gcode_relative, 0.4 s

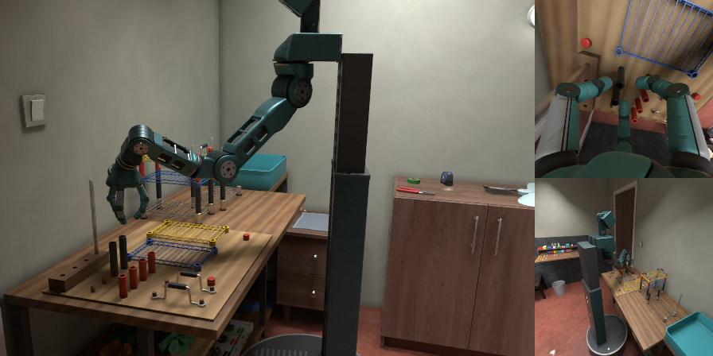R 534 291 163, 1 -1 -100, -91 40 -1, 41, tips 0 -29 152, 25 15 152, -25 14 152. Base. Camera 17 1510 603, 9 -97 -24, -100 -9 2

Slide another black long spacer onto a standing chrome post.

G91 G1 X11.9 Y58.9 Z-18.9 A0.1 B0.9 C4.4 S41.4
